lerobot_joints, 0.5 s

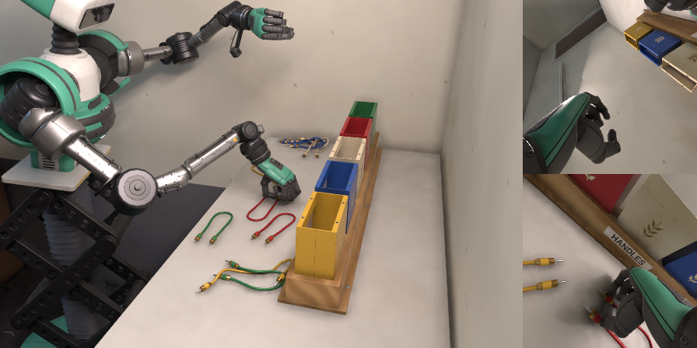R joints 52 10 -49 82 12 -86 54, 590 -26 -2, -6 1 -100, 99 -16 -6, 10, tips 17 29 106, 18 65 108, 6 43 74, -10 40 66, -21 39 60. L joints 93 52 -61 106 71 -32 -64, 623 90 429, 99 -9 -11, 9 100 0, 10, tips 18 -29 106, 18 -65 108, 6 -43 74, -10 -40 66, -21 -39 60. Torso joints 246. Base. Camera 623 -1229 641, -6 90 -42, 100 7 -1
{"right_j1.pos": 52.0, "right_j2.pos": 10.2, "right_j3.pos": -48.9, "right_j4.pos": 82.1, "right_j5.pos": 12.2, "right_j6.pos": -86.2, "right_j7.pos": 53.5, "right_grip.pos": 10, "right_thumb_x.pos": 17.3, "right_thumb_y.pos": 29.1, "right_thumb_z.pos": 106.1, "right_index_x.pos": 17.9, "right_index_y.pos": 64.6, "right_index_z.pos": 107.5, "right_middle_x.pos": 6.1, "right_middle_y.pos": 43.3, "right_middle_z.pos": 74.3, "right_ring_x.pos": -9.9, "right_ring_y.pos": 40.2, "right_ring_z.pos": 66.2, "right_little_x.pos": -21.4, "right_little_y.pos": 39.1, "right_little_z.pos": 60.0, "left_j1.pos": 93.0, "left_j2.pos": 52.0, "left_j3.pos": -61.5, "left_j4.pos": 106.3, "left_j5.pos": 71.0, "left_j6.pos": -32.4, "left_j7.pos": -64.2, "left_grip.pos": 11, "left_thumb_x.pos": 17.8, "left_thumb_y.pos": -28.8, "left_thumb_z.pos": 106.5, "left_index_x.pos": 17.9, "left_index_y.pos": -65.0, "left_index_z.pos": 108.0, "left_middle_x.pos": 6.3, "left_middle_y.pos": -43.3, "left_middle_z.pos": 74.5, "left_ring_x.pos": -9.9, "left_ring_y.pos": -40.0, "left_ring_z.pos": 66.4, "left_little_x.pos": -21.4, "left_little_y.pos": -39.4, "left_little_z.pos": 60.0, "t1.pos": 246.2, "forward.pos": 0.0, "left.pos": 0.0, "turn_left.pos": 0.0}

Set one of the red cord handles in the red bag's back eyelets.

{"right_j1.pos": 51.7, "right_j2.pos": 10.2, "right_j3.pos": -49.0, "right_j4.pos": 81.9, "right_j5.pos": 12.0, "right_j6.pos": -85.8, "right_j7.pos": 53.6, "right_grip.pos": 5, "right_thumb_x.pos": 17.9, "right_thumb_y.pos": 33.2, "right_thumb_z.pos": 106.1, "right_index_x.pos": 17.9, "right_index_y.pos": 60.7, "right_index_z.pos": 107.5, "right_middle_x.pos": 6.1, "right_middle_y.pos": 43.2, "right_middle_z.pos": 74.3, "right_ring_x.pos": -9.9, "right_ring_y.pos": 40.2, "right_ring_z.pos": 66.5, "right_little_x.pos": -21.0, "right_little_y.pos": 38.4, "right_little_z.pos": 60.0, "left_j1.pos": 93.0, "left_j2.pos": 52.0, "left_j3.pos": -61.5, "left_j4.pos": 106.2, "left_j5.pos": 71.1, "left_j6.pos": -32.4, "left_j7.pos": -64.3, "left_grip.pos": 11, "left_thumb_x.pos": 17.7, "left_thumb_y.pos": -28.6, "left_thumb_z.pos": 106.8, "left_index_x.pos": 17.9, "left_index_y.pos": -64.9, "left_index_z.pos": 108.1, "left_middle_x.pos": 6.2, "left_middle_y.pos": -43.4, "left_middle_z.pos": 74.1, "left_ring_x.pos": -9.9, "left_ring_y.pos": -40.1, "left_ring_z.pos": 65.9, "left_little_x.pos": -21.2, "left_little_y.pos": -39.5, "left_little_z.pos": 60.0, "t1.pos": 246.1, "forward.pos": 0.0, "left.pos": 0.0, "turn_left.pos": 0.0}
